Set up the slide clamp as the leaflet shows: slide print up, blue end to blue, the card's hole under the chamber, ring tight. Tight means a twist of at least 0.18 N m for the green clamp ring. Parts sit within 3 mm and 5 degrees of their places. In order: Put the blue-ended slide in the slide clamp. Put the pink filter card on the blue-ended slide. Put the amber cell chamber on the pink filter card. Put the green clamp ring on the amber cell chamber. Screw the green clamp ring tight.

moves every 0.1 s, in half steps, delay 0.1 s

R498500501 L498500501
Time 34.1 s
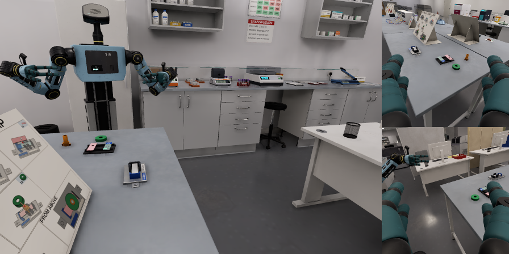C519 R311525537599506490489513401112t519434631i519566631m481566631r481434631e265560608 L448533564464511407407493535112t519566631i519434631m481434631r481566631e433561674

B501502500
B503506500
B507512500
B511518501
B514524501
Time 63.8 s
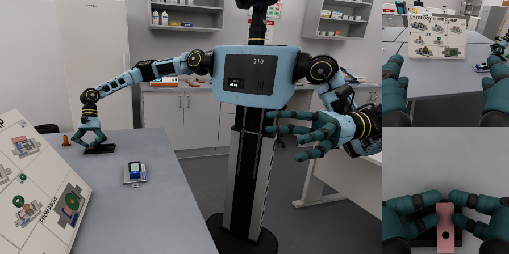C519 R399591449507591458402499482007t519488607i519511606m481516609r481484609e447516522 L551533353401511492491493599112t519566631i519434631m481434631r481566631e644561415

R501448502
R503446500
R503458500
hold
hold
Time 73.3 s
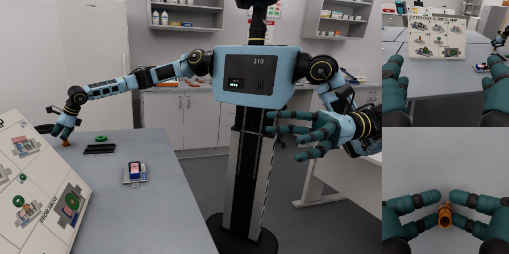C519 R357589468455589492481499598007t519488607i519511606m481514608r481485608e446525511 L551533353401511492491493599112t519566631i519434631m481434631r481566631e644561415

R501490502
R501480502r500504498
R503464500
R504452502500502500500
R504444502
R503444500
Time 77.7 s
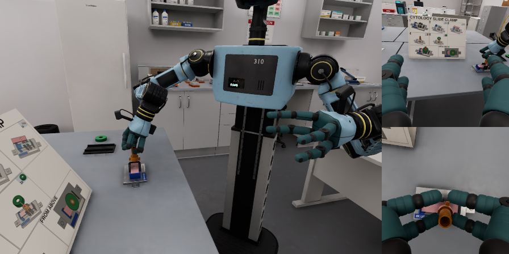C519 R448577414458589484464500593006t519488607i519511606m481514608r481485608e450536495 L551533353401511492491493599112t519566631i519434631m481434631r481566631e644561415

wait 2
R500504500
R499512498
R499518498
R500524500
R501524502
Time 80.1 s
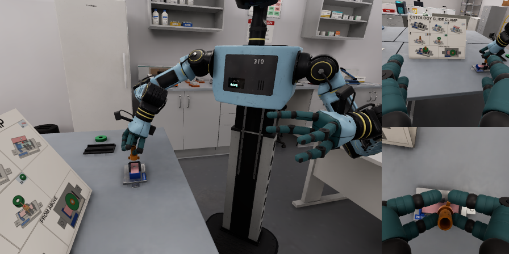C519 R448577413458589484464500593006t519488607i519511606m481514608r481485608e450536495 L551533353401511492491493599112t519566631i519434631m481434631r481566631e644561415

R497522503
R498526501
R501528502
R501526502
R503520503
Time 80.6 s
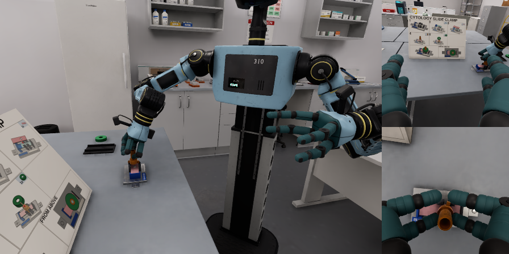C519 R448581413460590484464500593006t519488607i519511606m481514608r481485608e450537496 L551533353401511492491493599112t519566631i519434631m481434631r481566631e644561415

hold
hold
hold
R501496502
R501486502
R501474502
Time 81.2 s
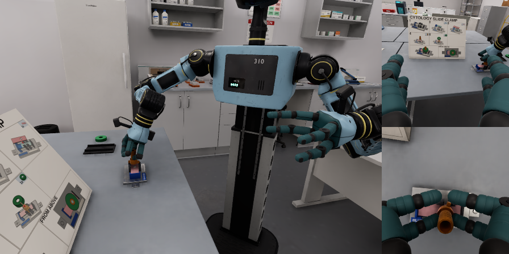C519 R448583413461591484464500593006t519488607i519511606m481514607r481486607e450537496 L551533353401511492491493599112t519566631i519434631m481434631r481566631e644561415

R500468503
R500474503
hold
hold
hold
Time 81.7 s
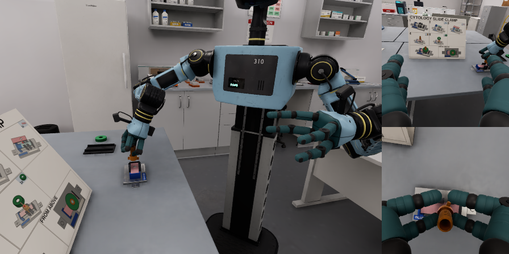C519 R448579414460590484464500593006t519488607i519511606m481514608r481485608e450536496 L551533353401511492491493599112t519566631i519434631m481434631r481566631e644561415

R501498502
hold
R504500502
R506506501500498500500
R507512502
R506518501
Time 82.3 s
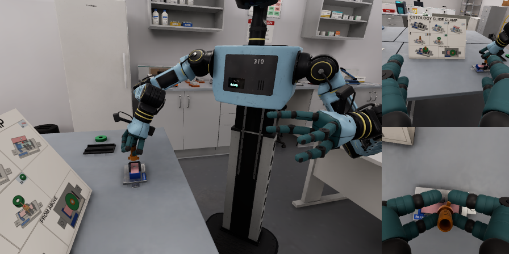C519 R448579413460590484464500593006t519488607i519511606m481514608r481485608e450536496 L551533353401511492491493599112t519566631i519434631m481434631r481566631e644561415

R504520502
R501524502
R501524502
R501526502
R501522502
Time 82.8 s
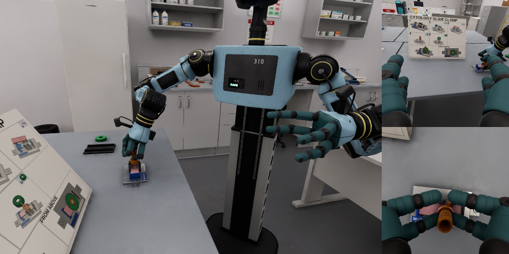C519 R448583413460590484463500593006t519488607i519511606m481514607r481486608e450537496 L551533353401511492491493599112t519566631i519434631m481434631r481566631e644561415

hold
hold
hold
R498516501498500501500
hold
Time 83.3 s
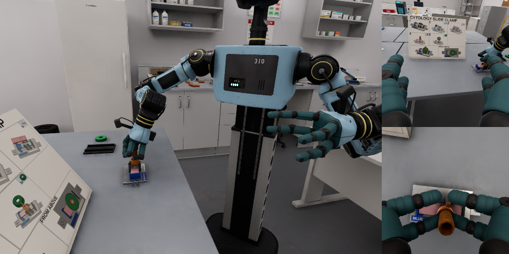C519 R449583413461591484463501593006t519488607i519511606m481514606r481487605e450538496 L552533353401511492491493599112t519566631i519434631m481434631r481566631e644561415

hold
R498506501
R498494501
R498484501
R498476501
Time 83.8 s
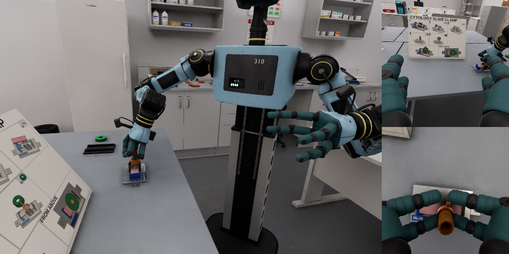C519 R449583413462591484463501593006t519488607i519511606m481514607r481486606e450537496 L552533353401511492491493599112t519566631i519434631m481434631r481566631e644561415

R500476503
hold
hold
hold
hold
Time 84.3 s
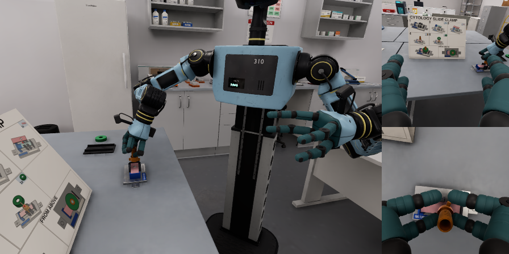C519 R449580413461590484463501593006t519488607i519511606m481514608r481485608e450536496 L551533353401511492491493599112t519566631i519434631m481434631r481566631e644561415

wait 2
R500506503
R500512503
R500520503502498499500
R500524503
R500526503
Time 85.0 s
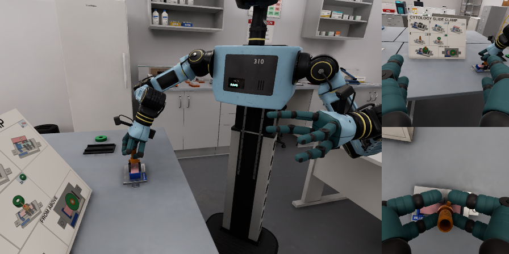C519 R448582413461591484463501593006t519488607i519511606m481514608r481485608e450537496 L551533353401511492491493599112t519566631i519434631m481434631r481566631e644561415

R501524502500500500500
R501524502
R501522502
hold
hold
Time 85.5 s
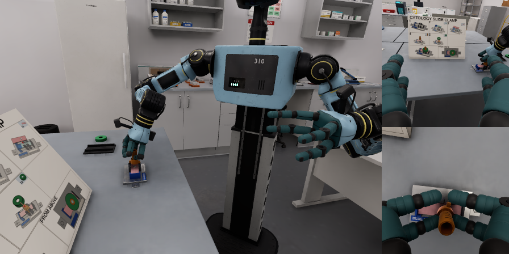C519 R449583413462591484463501593006t519488607i519511606m481514605r481487605e450537496 L552533354401511492491493599112t519566631i519434631m481434631r481566631e644561415

R498508501
R500496503
R500486503
R498476501
R500478503
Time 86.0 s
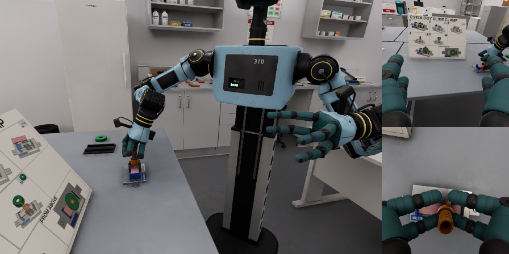C519 R449583413462591484463500593006t519488607i519511606m481514607r481486607e450537496 L551533353401511492491493599112t519566631i519434631m481434631r481566631e644561415

hold
hold
hold
hold
R500506500
R502512499
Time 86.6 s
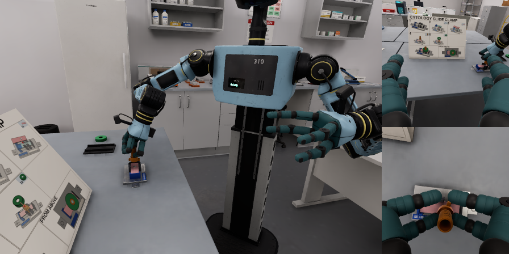C519 R448580414461591484463500593006t519488607i519511606m481514608r481485608e450536496 L551533353401511492491493599112t519566631i519434631m481434631r481566631e644561415

R502518499
R500522500
R501524502
R501524502
hold
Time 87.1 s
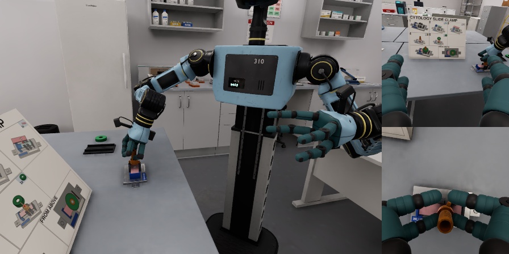C519 R448583413461591484463501593006t519488607i519511606m481514607r481486607e450537496 L552533353401511492491493599112t519566631i519434631m481434631r481566631e644561415

R500522503
hold
hold
hold
hold
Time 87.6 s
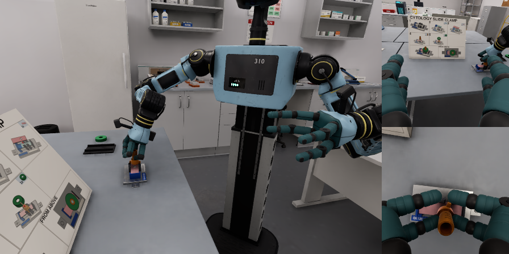C519 R449584413462591484463501593006t519488607i519511606m481514605r481486605e450537496 L552533353401511492491493599112t519566631i519434631m481434631r481566631e644561415

hold
R497506503
R497496503
R497486503
R497478503
R498478501
hold
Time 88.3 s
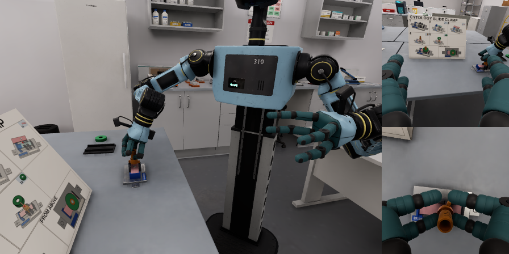C519 R448582413462591484463501593006t519488607i519511606m481514608r481485608e450537496 L551533353401511492491493599112t519566631i519434631m481434631r481566631e644561415

hold
hold
hold
hold
R503506503
R501512504500502497500
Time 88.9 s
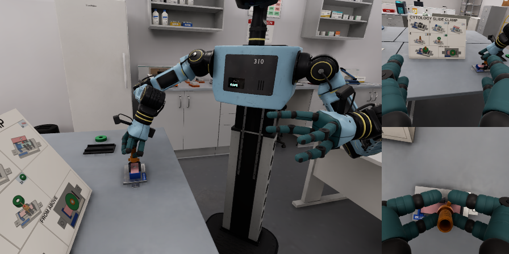C519 R448580413461591484463500593006t519488607i519511606m481514608r481485608e450536496 L551533353401511492491493599112t519566631i519434631m481434631r481566631e644561415

R501520504
R500522503
R501524502
R501524502
R501524502
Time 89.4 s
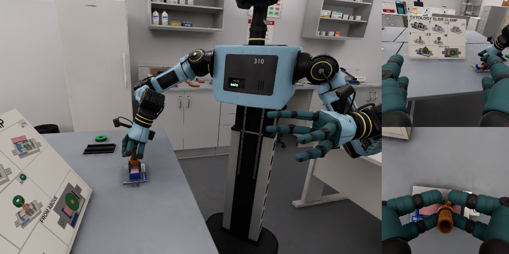C519 R448583413462591484464501593006t519488607i519511606m481514607r481486607e450537496 L552533353401511492491493599112t519566631i519434631m481434631r481566631e644561415

hold
hold
hold
hold
hold
hold
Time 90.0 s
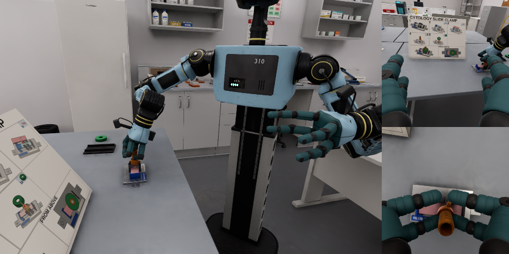C519 R449584413463592484463501593006t519488607i519511606m481514605r481487605e450537496 L552533353401511492491493599112t519566631i519434631m481434631r481566631e644561415

hold
R497508503
R497496503
R497486503
R498478501
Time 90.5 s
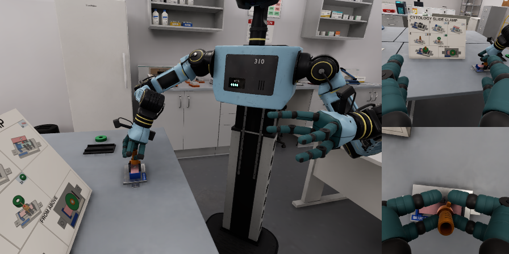C519 R449583413463592485463501593006t519488607i519511606m481514606r481486606e450537496 L552533353401511492491493599112t519566631i519434631m481434631r481566631e644561415

R500480503
R503484503
hold
hold
hold
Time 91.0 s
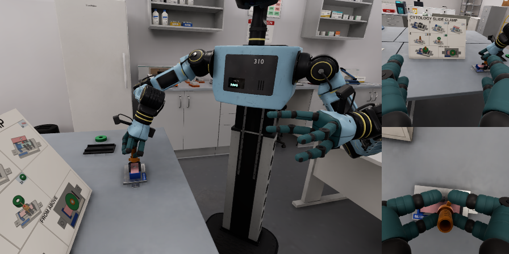C519 R449580413462591484463501593006t519488607i519511606m481514608r481485608e450536496 L551533353401511492491493599112t519566631i519434631m481434631r481566631e644561415

hold
R500506503
R500512503500498500500
R500520503
R501522502
R501524502
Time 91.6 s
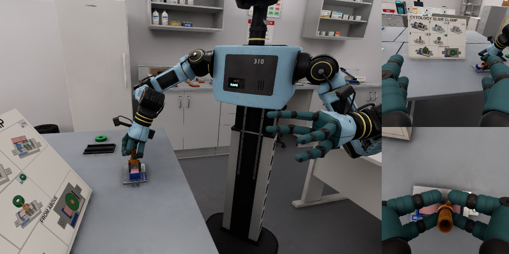C519 R448582413462591484463501593006t519488607i519511606m481514608r481485608e450536496 L551533353401511492491493599112t519566631i519434631m481434631r481566631e644561415

R501524502
R501526502
hold
hold
hold
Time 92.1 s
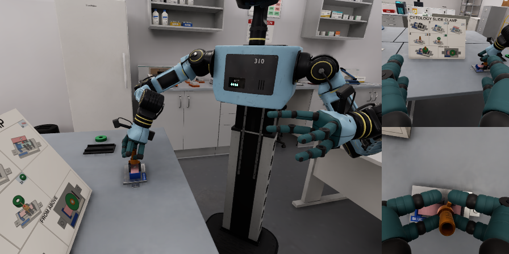C519 R448584413463591484463501593006t519488607i519511606m481515605r481487604e450537496 L552533354401511492491493599112t519566631i519434631m481434631r481566631e644561415

hold
R501508502
R501498502
R501486502
R501478502
R503480503
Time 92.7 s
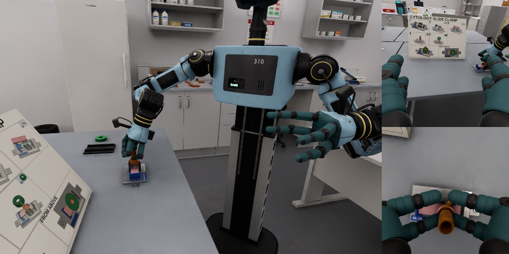C519 R448583413463592484462501593006t519488607i519511606m481514607r481486607e450537496 L551533353401511492491493599112t519566631i519434631m481434631r481566631e644561415

R503484503
hold
hold
hold
hold
R503500500502486499500
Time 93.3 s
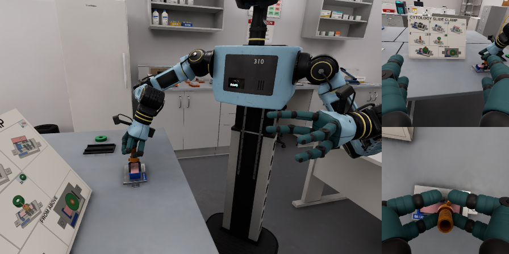C519 R448581413462591484463501593006t519488607i519511606m481514608r481485608e449536496 L551533353401511492491493599112t519566631i519434631m481434631r481566631e644561415

R503502497502474499500
R505502496502462499500
R505502496502458499500
R503502497502468499500
hold
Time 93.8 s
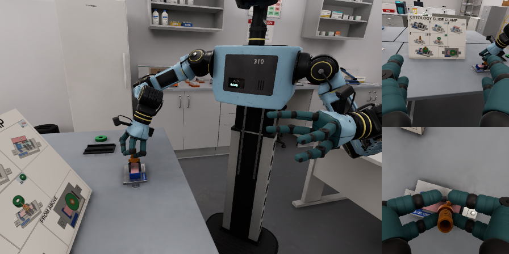C519 R449581412467592478445500584006t519488607i519511606m481514608r481485608e449534498 L551533353401511492491493599112t519566631i519434631m481434631r481566631e644561415

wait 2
R501498502
hold
R501502502
R503506503
R504514502
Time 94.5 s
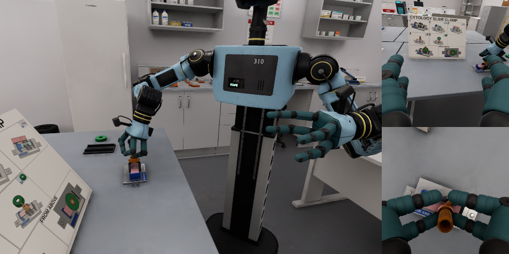C519 R449581412468592477441500581006t519488607i519511606m481514608r481485608e448533499 L551533353401511492491493599112t519566631i519434631m481434631r481566631e644561415

R503518503
R501520502
R501522502
R501518502
hold
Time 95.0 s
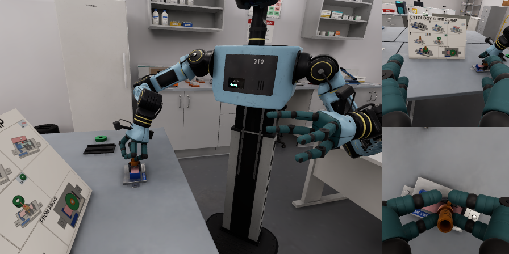C519 R449585412468592477441500581006t519488607i519511606m481514608r481485608e449534499 L551533353401511492491493599112t519566631i519434631m481434631r481566631e644561415

hold
hold
hold
R501498502497500500500t500499501i500501501m500497499r500502499
Rt500494502i500507502m500503500r500497500
Rt500488502i500513503m500509501r500491501
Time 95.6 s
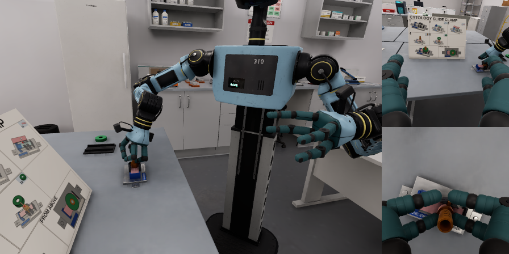C519 R449586412468592477441500581006t519488607i519511606m481514608r481485608e449535500 L551533353401511492491493599112t519566631i519434631m481434631r481566631e644561415

R501496502500500500500t500487502i500514503m500511502r500490502
R501490502r500491501
R501482502m500505501r500495501
R500470500
R498462501
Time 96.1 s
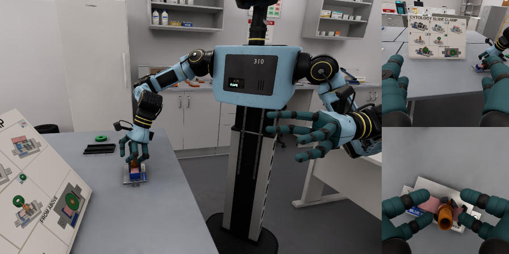C519 R450584412468592476441501581034t519474610i519525610m481525610r481475610e449535500 L551533353401511492491493599112t519566631i519434631m481434631r481566631e644561415

R500458503
R501462502
R501472502
R501484502
hold
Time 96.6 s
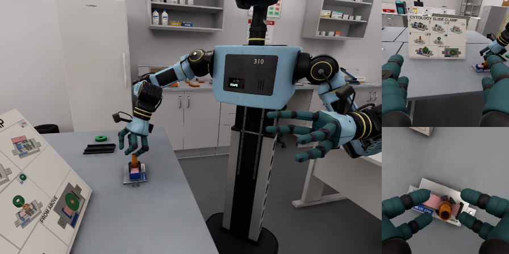C519 R449578412468592476441501581035t519474610i519525610m481525610r481474610e448532499 L551533353401511492491493599112t519566631i519434631m481434631r481566631e644561415

hold
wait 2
Rt500495507i500505507m500505507r500495507
Rt500483517i500518517m500518517r500482517
Rt500470520i500532520m500532520r500469520
Rt500467514i500531515m500531515r500469515
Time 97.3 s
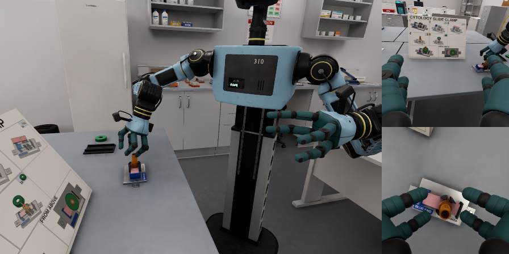C519 R449577412468592476441500581046t519468618i519531616m481531617r481469617e448532499 L551533353401511492491493599112t519566631i519434631m481434631r481566631e644561415

Rt500479505i500525506m500526506r500475506
Rt500490501m500514501r500486501
Rt500496500i500507500r500493500
Rt500497500
R498492504t500505499i500492500m500494500r500507500
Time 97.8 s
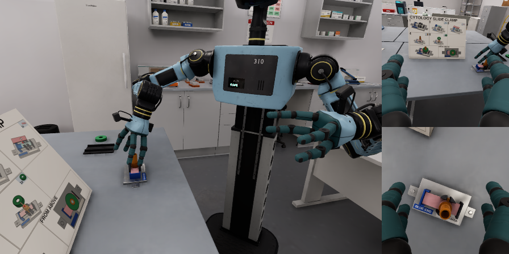C519 R449577412468592476441500581112t519435631i519566631m481566631r481434631e448532499 L551533353401511492491493599112t519566631i519434631m481434631r481566631e644561415

R490464516500502500500t500511499i500487500m500488500r500512500
R477430532500506500500t500511500i500488500m500488500r500512500
R458412557498508501500t500512500i500488500m500489500r500511500
R439412577500510503500t500513500i500488500m500489500r500511500
R426426596501510502500t500505500i500499500m500497500r500502500
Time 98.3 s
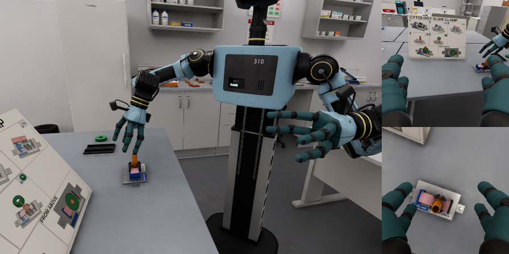C519 R445567417467592477444501583086t519449631i519551631m481552631r481448631e446528503 L551533353401511492491493599112t519566631i519434631m481434631r481566631e644561415

R416438606501512502500t500503500i500493500m500493500r500507500
R412454614500512500500t500503500i500496500m500496500r500504500
R411466616500512500500
R410478618501512502500t500501500i500499500m500499500r500501500
R409486617501512502500t500505500i500493500m500493500r500507500
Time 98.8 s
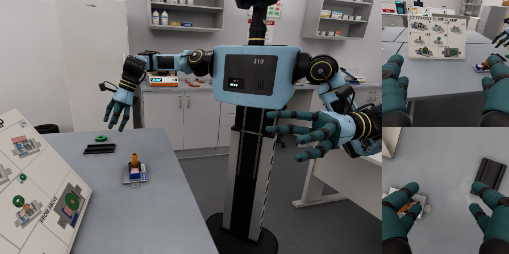C519 R429557439465591479450501587071t519456631i519544631m481545631r481455631e447505525 L551533353401511492491493599112t519566631i519434631m481434631r481566631e644561415

R408498618501512502500t500501500i500499500m500498500r500502500
R408508618500512500500t500504500i500495500m500495500r500505500
R408520618500512500500t500498500i500502500m500501500r500499500
R409528617500512500500
R412542614500512503500t500498500
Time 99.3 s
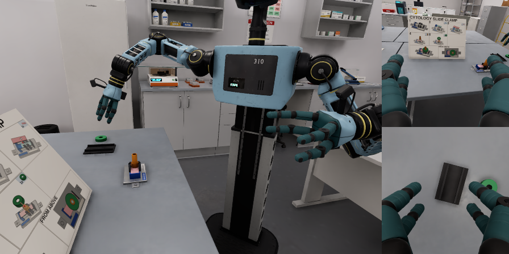C519 R411559462463591482457500590066t519458631i519541631m481542631r481458631e459483537 L551533353401511492491493599112t519566631i519434631m481434631r481566631e644561415

R416554609500512503500
R422572601500512503500
R430586592501510502500
R450592569501508502500
R468586546501508502500
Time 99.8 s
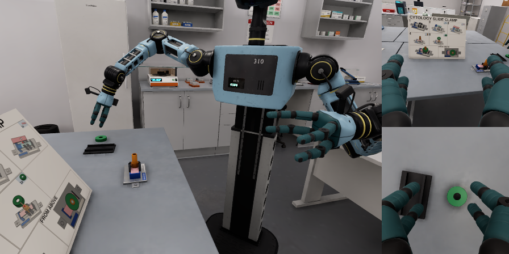C519 R396569481461591484463501593069t519457631i519543631m481543631r481457631e461481539 L551533353401511492491493599112t519566631i519434631m481434631r481566631e644561415

R486562524
hold
hold
hold
hold
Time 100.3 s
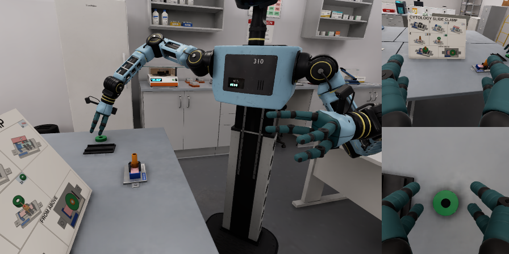C519 R391581487461591486467500594069t519457631i519543631m481543631r481457631e458486537 L551533353401512492491493599112t519566631i519434631m481434631r481566631e644561415

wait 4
R504498499
hold
hold
hold
R498524501
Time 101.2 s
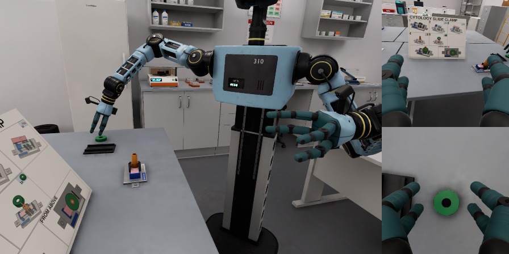C519 R392581487460591486467500594069t519457631i519543631m481543631r481457631e458486537 L551533353401511492491493599112t519566631i519434631m481434631r481566631e644561415

R496548501
R496560501
R498554501t500506500i500495500m500495500r500505500
R501534502t500512500i500488500m500489500r500511500
Rt500512500m500489500r500511500
